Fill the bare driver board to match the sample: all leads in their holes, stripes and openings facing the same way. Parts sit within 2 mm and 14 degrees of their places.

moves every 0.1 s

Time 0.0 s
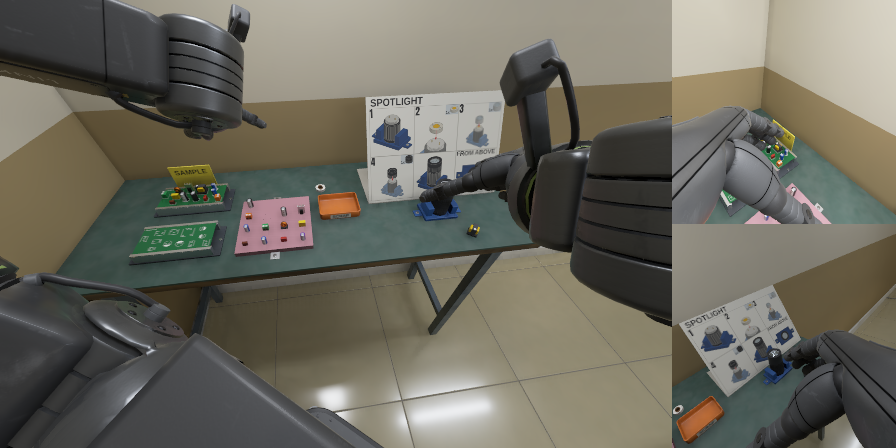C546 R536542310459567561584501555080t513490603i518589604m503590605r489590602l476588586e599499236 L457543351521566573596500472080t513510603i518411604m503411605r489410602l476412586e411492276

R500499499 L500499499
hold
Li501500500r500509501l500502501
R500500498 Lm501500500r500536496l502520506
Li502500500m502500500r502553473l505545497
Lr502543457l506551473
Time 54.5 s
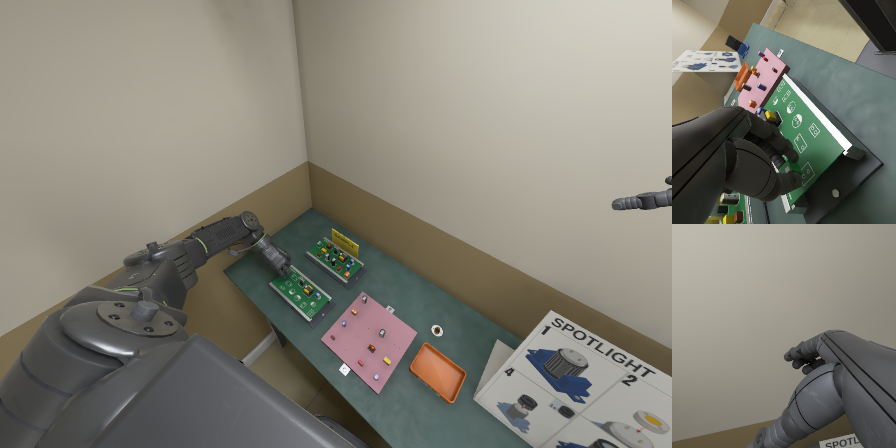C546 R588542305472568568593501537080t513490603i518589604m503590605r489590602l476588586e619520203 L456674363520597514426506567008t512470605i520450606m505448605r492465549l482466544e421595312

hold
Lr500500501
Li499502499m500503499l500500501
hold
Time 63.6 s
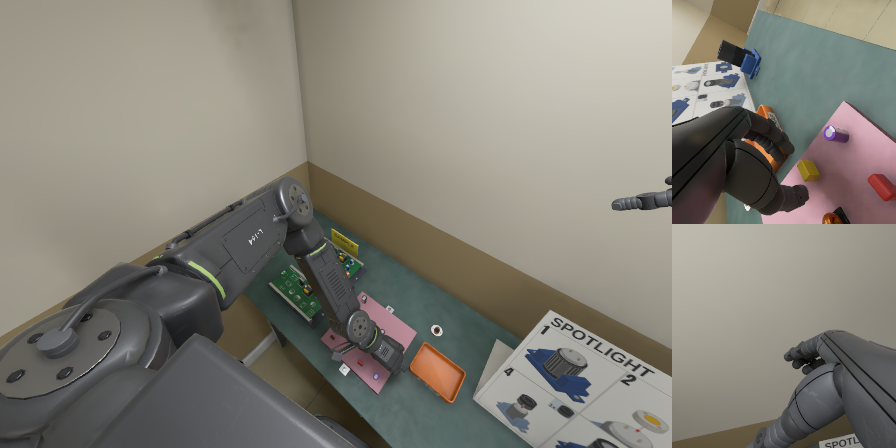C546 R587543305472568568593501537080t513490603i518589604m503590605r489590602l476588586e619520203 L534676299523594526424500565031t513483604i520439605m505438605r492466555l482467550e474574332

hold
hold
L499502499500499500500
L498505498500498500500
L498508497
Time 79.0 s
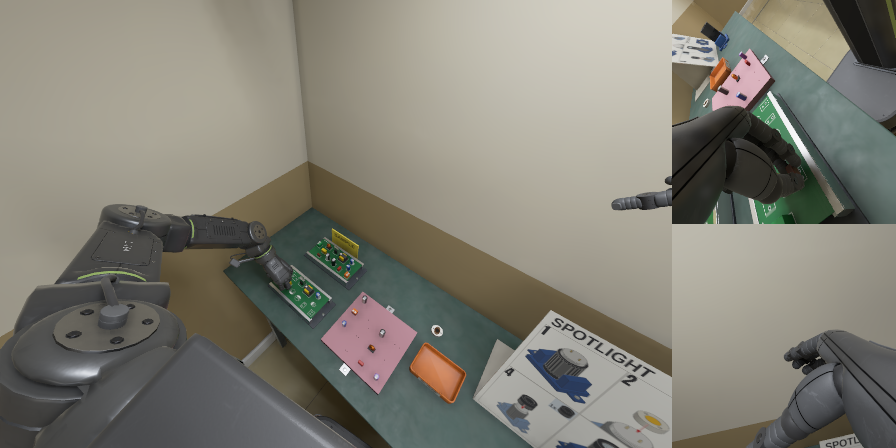C546 R588542305472568568593501537080t513490603i518589604m503590605r489590602l476588586e619520203 L456675351500599513425491565006t513472605i520455606m505453606r492465550l482466545e414578318

L502502499
L501503499502500504500
L500503499
L500503499
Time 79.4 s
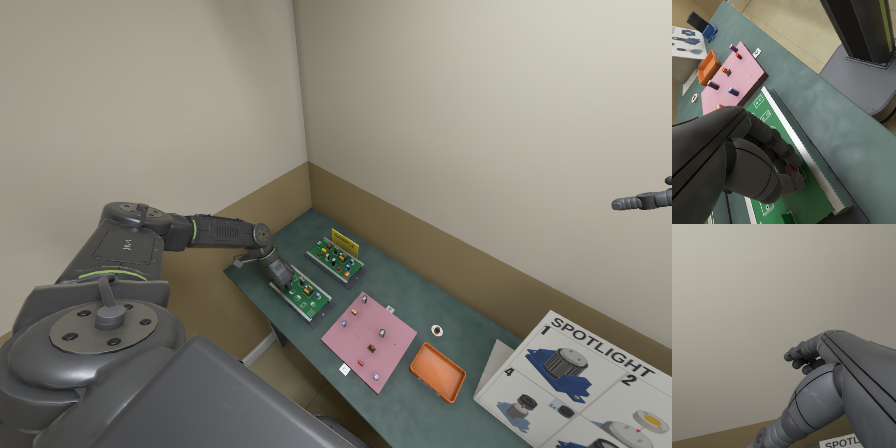C546 R588542305472568568593501537080t513490603i518589604m503590605r489590602l476588586e619520203 L456676351495599515426486565005t513472605i520455606m505453605r492465550l482466545e414578319

hold
Lt498493498
hold
hold
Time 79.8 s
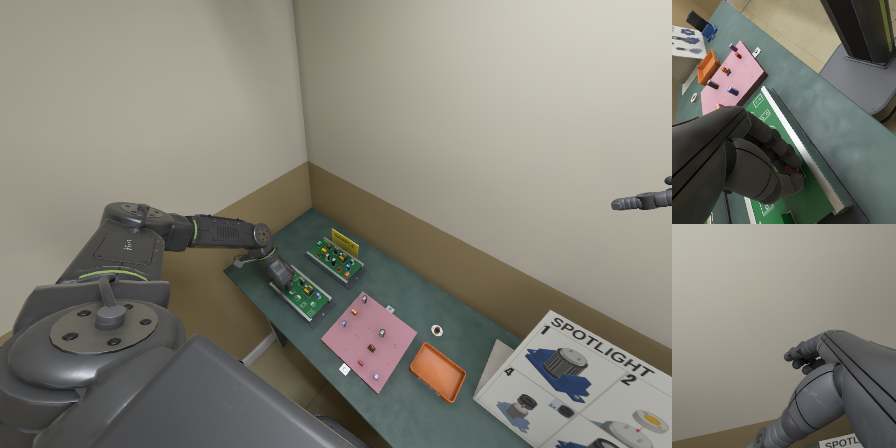C546 R588543305472568568593501537080t513490603i518589604m503590605r489590602l476588586e619520203 L457677352495599515425486565005t513473605i520456606m505454605r492465550l482466545e414578319

L499499499
L499497498500501500500
L499496498501503499500
L498496498501504498500t501494499i499502499m500504499
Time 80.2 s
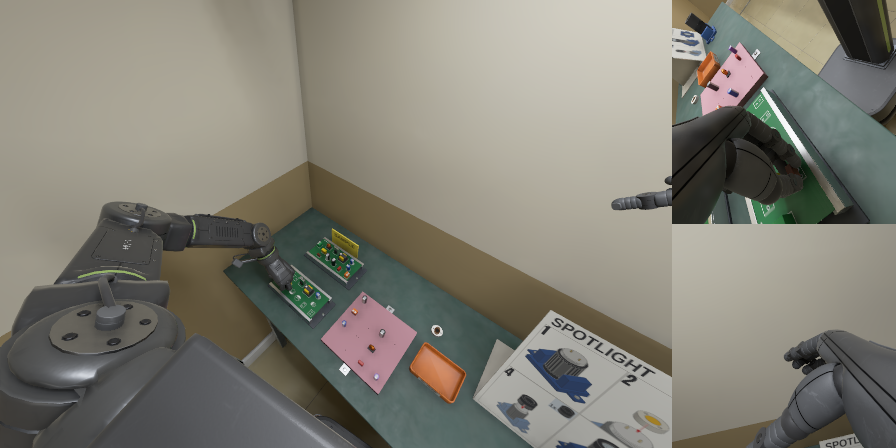C546 R588542305472568568593501537080t513490603i518589604m503590605r489590602l476588586e619520203 L456676351495599515426486566005t512472605i520455606m505453606r492465550l482466545e414577319

L498497499501504498500m500503499
Lr500500501l500500501
L500499499t500495498m500504498
hold
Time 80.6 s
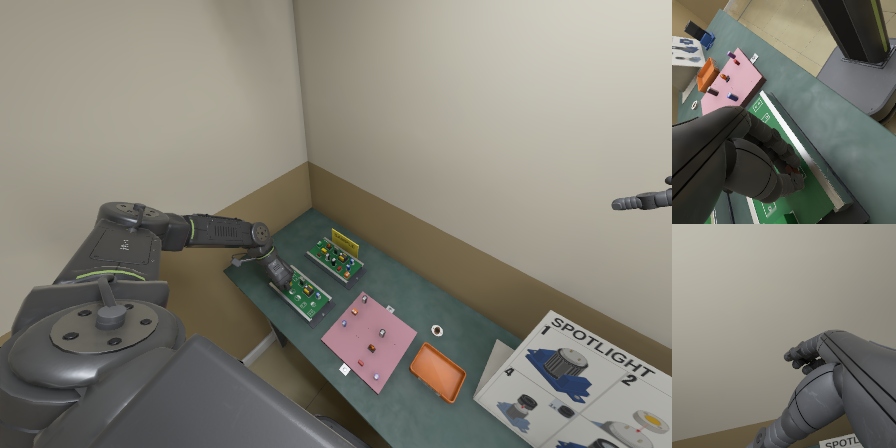C546 R588542305472568568593501537080t513490603i518589604m503590605r489590602l476588586e619520203 L456675351497599516428487568006t513473605i520455605m505453606r492465550l482466546e413577318

hold
hold
L501499499501501500500
L501500499
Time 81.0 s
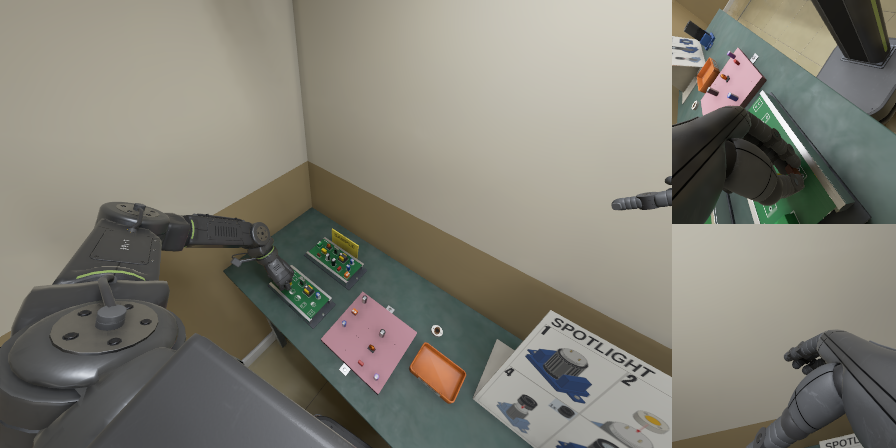C546 R588542305472568568593501537080t513490603i518589604m503590605r489590602l476588586e619520203 L456675351498599517429487569006t513473604i520455605m505453606r492465551l482466546e413577318

L501501499t499494498
hold
L500502499
L500502499501500500500t499494499
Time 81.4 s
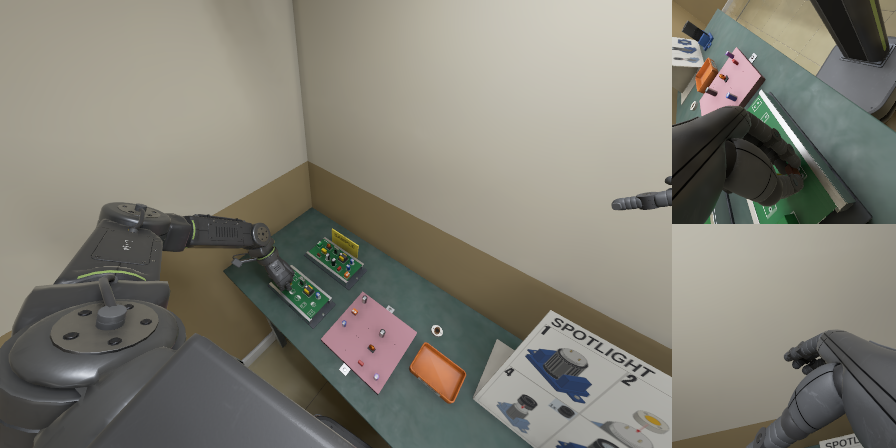C546 R588542305472568568593501537080t513490603i518589604m503590605r489590602l476588586e619520203 L456676351498599517429486569006t513473604i520455605m505453606r492465551l482466546e414578318

L500502499r500500499
L500502499
Lt500493498l501500499
hold
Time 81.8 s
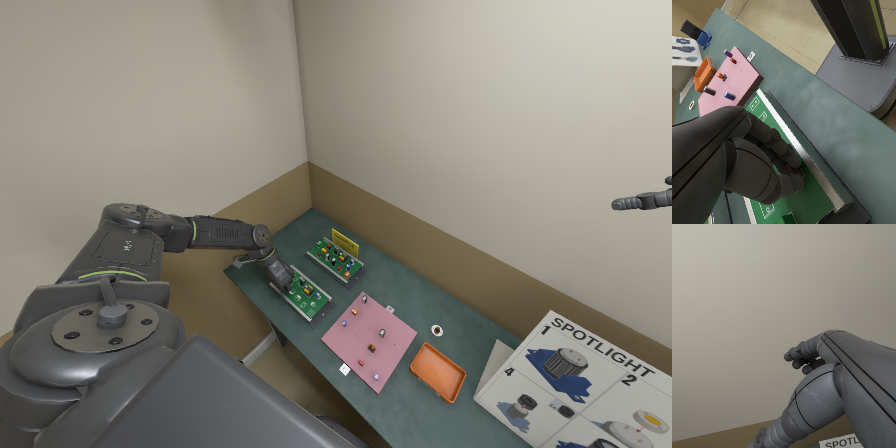C546 R588542305472568568593501537080t513490603i518589604m503590605r489590602l476588586e619520203 L456677351498598518429486569005t512472605i520455605m505453606r492466550l482466545e414578318

hold
L500500499
hold
hold
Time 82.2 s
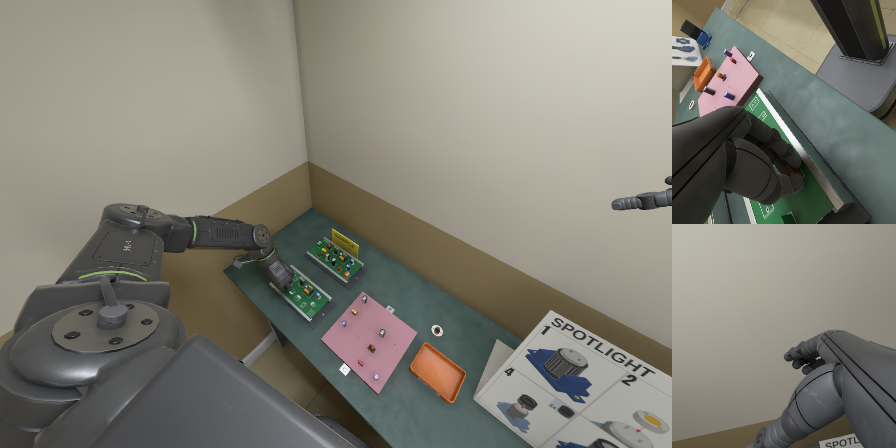C546 R588542305472568568593501537080t513490603i518589604m503590605r489590602l476588586e619520203 L456677351498598518429486569005t513472604i520455605m505452606r492466550l482466545e414578318

L500501499e504499504
Lt500495499e504499504
Lt500498500i500501500m500501500
Lt500501500i500499500m500499500
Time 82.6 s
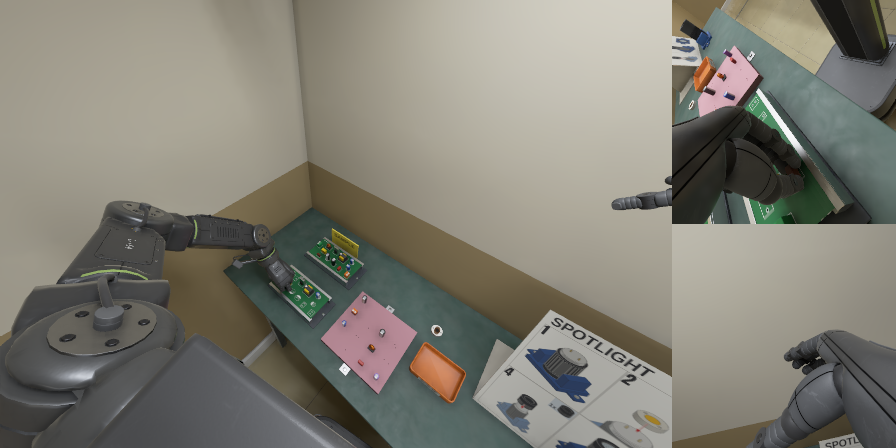C546 R588542305472568568593501537080t513490603i518589604m503590605r489590602l476588586e619520203 L456677351498598518429486569006t512473605i520456605m505452606r492466550l482466545e414577319

Li500498500m500498500
Lt500501499i500497500
Lt500502500i500496501m500497500
Lt500505500i501491501m500492500r500500501l500500501
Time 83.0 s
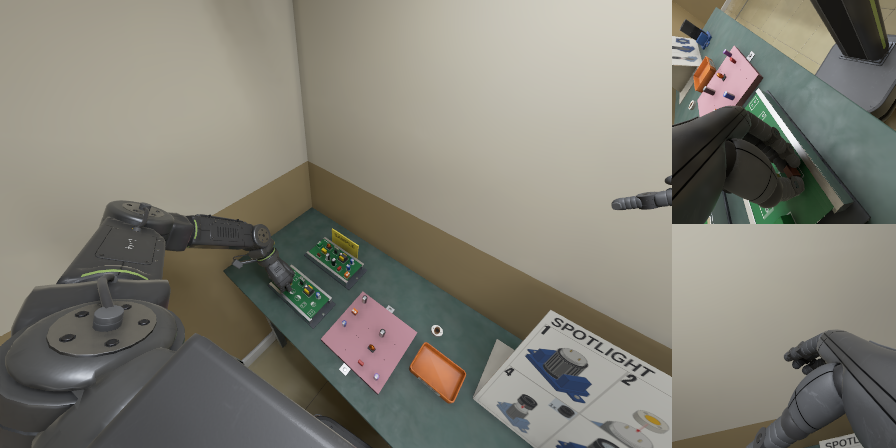C546 R588542305472568568593501537080t513490603i518589604m503590605r489590602l476588586e619520203 L456677351498598518429486569010t512475605i519455605m505450606r492466550l482466545e415577319

Lt500505500i501486500m500491499r500501503l500501502
Lt500502500i501485500m500492499r500501504l500502502
Lt500499500i500486501r500500504l500501502
Li500489501l500501502
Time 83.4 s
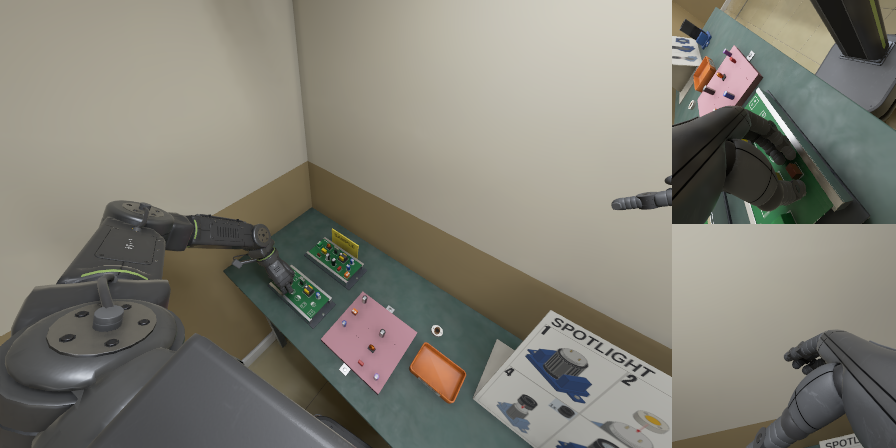C546 R588542305472568568593501537080t513490603i518589604m503590605r489590602l476588586e619520203 L456677351497598518429486569021t512478605i519446603m505441604r492466554l482467548e414577319

Li500490502m500501501
L501500498i501491502m500502501r500500501l500500501
L501496498m500503500l500500501
L503491498t500504500i501488502m500498500
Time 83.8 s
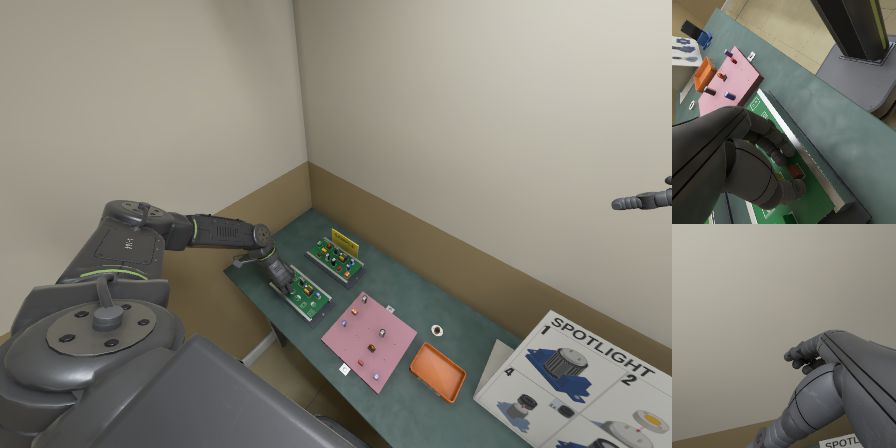C546 R588542305472568568593501537080t513490603i518589604m503590605r489590602l476588586e619520203 L457676351498598518429486569023t512477605i520439605m505443605r492466555l482468549e414577319

L510482495500500499500i501489501l500499501
L520474492501500497500i500499500
L537474485501499495500i500506500
L552480481502499493500i500507500
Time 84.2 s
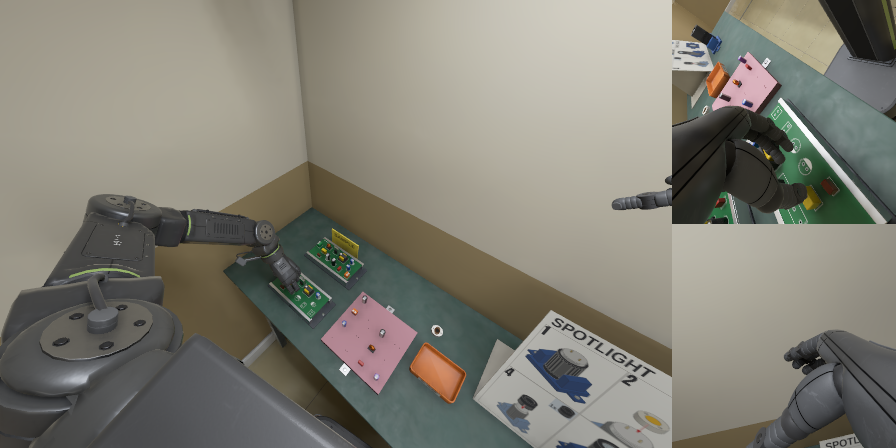C546 R588542305472568568593501537080t513490603i518589604m503590605r489590602l476588586e619520203 L462670349500598519428487569030t512481605i520435606m505440605r492466555l482467550e412573318

L565488477502498491500i500505500
L571494475502498490500e519508510
L574498473502498490500e525511512
L574500472503499490500e530513513
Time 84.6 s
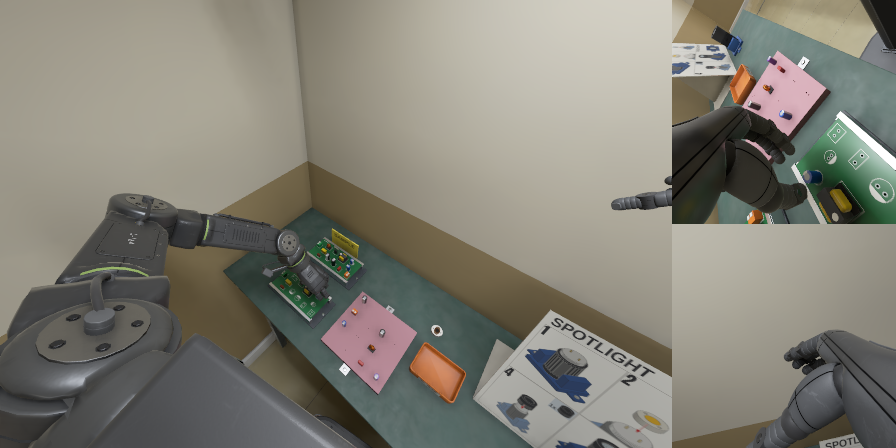C546 R588543305472568568593501537080t513490603i518589604m503590605r489590602l476588586e619520203 L488668341510597521426493567028t512481605i520440606m505440605r492466555l482467550e416575321

L572504473503499490500e533517512
L567507475503499490500e536519510
L554515479502499492500e534522506
L541521484502499494500e530523502
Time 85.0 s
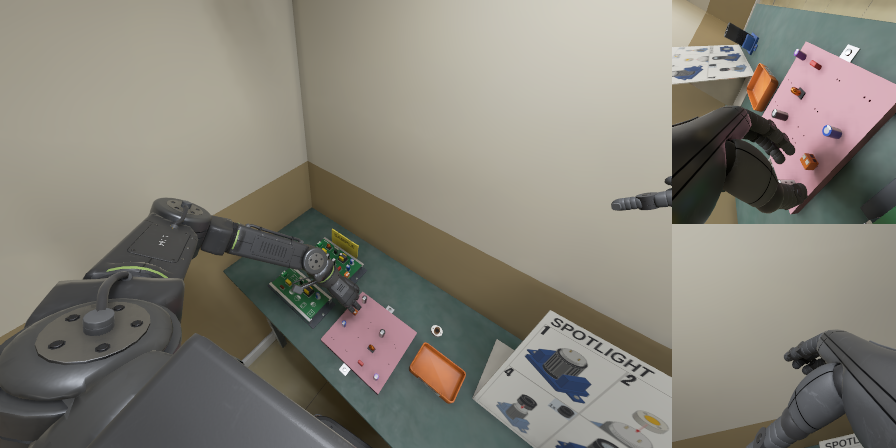C546 R587543305472568568593501537080t513490603i518589604m503590605r489590602l476588586e619520203 L508670335519595524425498566028t512481605i520440606m505440605r492466555l482467550e427581325

L524522490501499496500e521521498
L511517494
L503509497
hold
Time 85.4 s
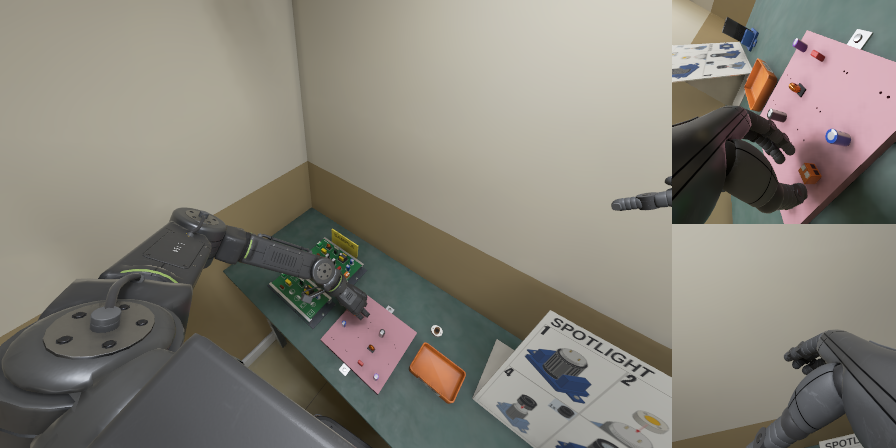C546 R587543305472568568593501537080t513490603i518589604m503590605r489590602l476588586e619520203 L514676332521594525424500565028t512481605i520440606m505440605r492466555l482467550e433587324

hold
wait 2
L499502500
L499505499
L499509499
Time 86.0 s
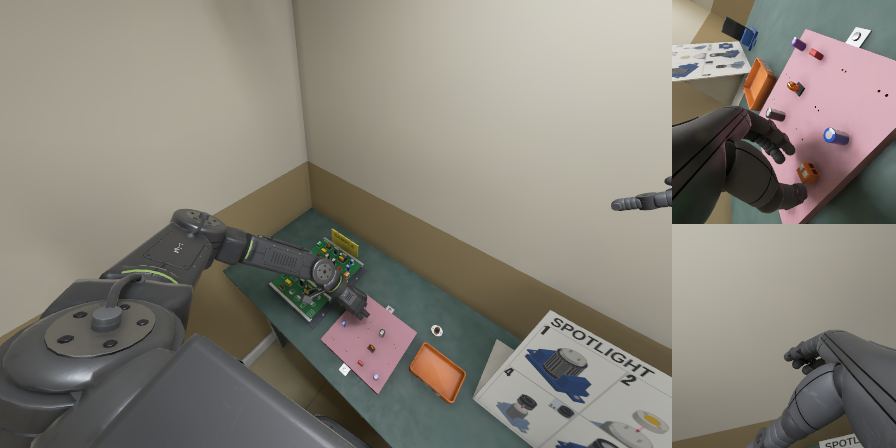C546 R588543305472568568593501537080t513490603i518589604m503590605r489590602l476588586e619520203 L514676332522594525424500565028t512481605i520440606m505440605r492466555l482467550e433587324

L499511499t500497500i500504500m500503500
L500511499t500495500i500506500m500505500
L499508499t500495500i500506500m500505500
L499505499t500495500i500506500m500505500
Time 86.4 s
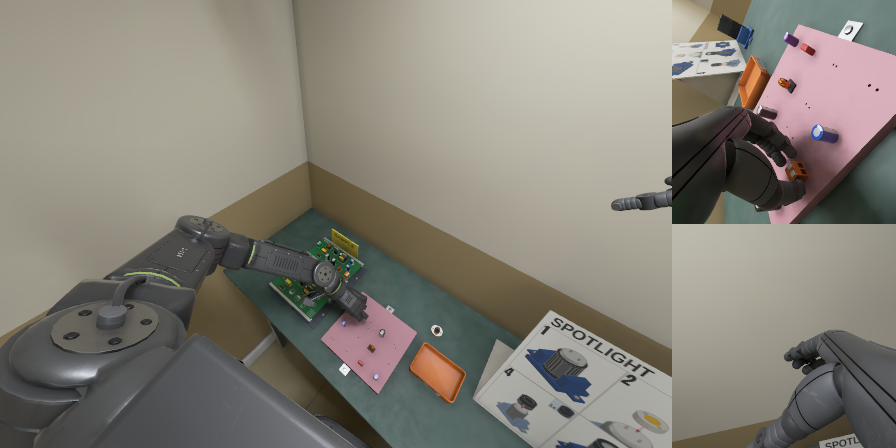C546 R588543305472568568593501537080t513490603i518589604m503590605r489590602l476588586e619520203 L514680332522594525424500565019t512477605i520445606m505444605r492466555l482467550e434590323

Lt500496500i500506500m500505500
Lt500495500i500506500m500505500
Lt500501500i500507500m500505500
Lt501497499i499503499m500501499
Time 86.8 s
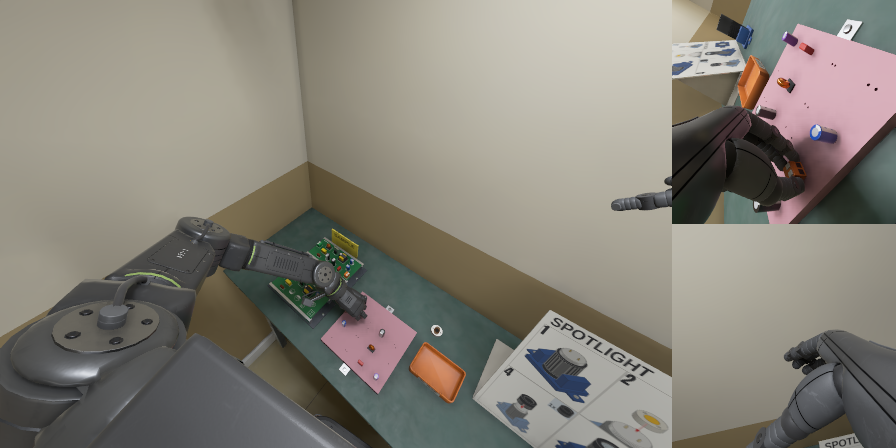C546 R588543305472568568593501537080t513490603i518589604m503590605r489590602l476588586e619520204 L514681332522594525424500565013t512476605i521450606m505449606r492466555l482467550e434591323

Lt501491497i499504498m500502498r500500499l501500499
Lt501488497r500500497l501500498
Lm500503499
L499498499t501491498i499505499m500504499l500500498
